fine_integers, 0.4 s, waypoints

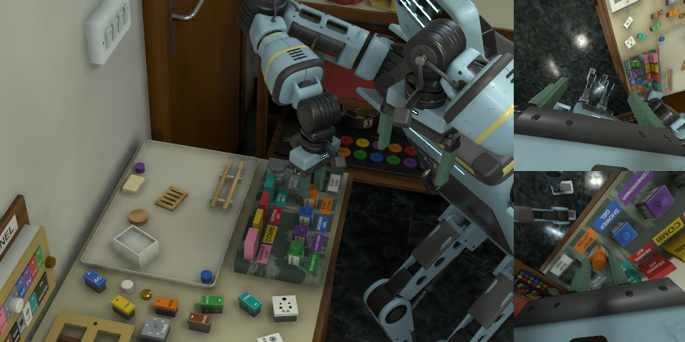R 340 -183 80, 0 0 -100, 97 22 0, 32. L 399 159 434, 0 -1 -100, 21 -98 1, 110. Base. Camera 1148 894 1255, -40 -65 -64, -86 50 3
33974,-18252,8021,19574,24565,46,3213,39888,15932,43372,31179,3391,38,11000,0,0,0

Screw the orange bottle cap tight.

33983,-18243,8131,16982,26428,48,3211,39866,15942,43383,31177,3392,39,11000,-16,-9,2
